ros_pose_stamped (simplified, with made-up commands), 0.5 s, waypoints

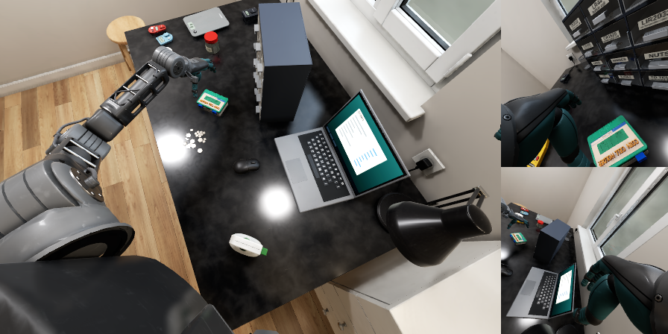R 537 -118 556, -1 0 -100, 76 65 -1, 44, tips 15 17 124, 21 76 125, 4 76 125, -13 77 121. L 495 629 129, 5 2 -100, -94 -33 -5, 96, tips 15 25 115, 21 -117 117, 4 -119 117, -12 -120 114. Base. Head 47 69. Camera 198 41 806, 25 26 -93, 73 -69 0
right_pose: {position: {x: 0.5369, y: -0.1178, z: 0.5560}, orientation: {x: -0.420, y: -0.907, z: 0.004, w: 0.006}}
right_gripper: {position: 0.0437}
right_thumb: {thumb_x: 0.0146, thumb_y: 0.0174, thumb_z: 0.1240}
right_index: {index_x: 0.0210, index_y: 0.0764, index_z: 0.1251}
right_middle: {middle_x: 0.0036, middle_y: 0.0760, middle_z: 0.1252}
right_ring: {ring_x: -0.0127, ring_y: 0.0768, ring_z: 0.1213}
left_pose: {position: {x: 0.4948, y: 0.6291, z: 0.1289}, orientation: {x: -0.816, y: 0.577, z: -0.015, w: 0.022}}
left_gripper: {position: 0.0960}
left_thumb: {thumb_x: 0.0151, thumb_y: 0.0253, thumb_z: 0.1153}
left_index: {index_x: 0.0207, index_y: -0.1166, index_z: 0.1172}
left_middle: {middle_x: 0.0041, middle_y: -0.1186, middle_z: 0.1175}
left_ring: {ring_x: -0.0125, ring_y: -0.1197, ring_z: 0.1138}
base: {forward: 0.0000, left: 0.0000, turn_left: 0.000}
head: {pan: 0.816, tilt: 1.202}

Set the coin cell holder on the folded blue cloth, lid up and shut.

right_pose: {position: {x: 0.5369, y: -0.1179, z: 0.5560}, orientation: {x: -0.420, y: -0.907, z: 0.004, w: 0.006}}
right_gripper: {position: 0.0440}
right_thumb: {thumb_x: 0.0149, thumb_y: 0.0182, thumb_z: 0.1245}
right_index: {index_x: 0.0209, index_y: 0.0747, index_z: 0.1251}
right_middle: {middle_x: 0.0036, middle_y: 0.0756, middle_z: 0.1251}
right_ring: {ring_x: -0.0126, ring_y: 0.0751, ring_z: 0.1213}
left_pose: {position: {x: 0.4967, y: 0.6202, z: 0.1014}, orientation: {x: -0.817, y: 0.577, z: -0.014, w: 0.023}}
left_thumb: {thumb_x: 0.0151, thumb_y: 0.0244, thumb_z: 0.1158}
left_index: {index_x: 0.0208, index_y: -0.1177, index_z: 0.1161}
left_middle: {middle_x: 0.0041, middle_y: -0.1180, middle_z: 0.1177}
left_ring: {ring_x: -0.0126, ring_y: -0.1200, ring_z: 0.1132}
base: {forward: -0.0002, left: -0.0005, turn_left: 0.000}
head: {pan: 0.801, tilt: 1.194}
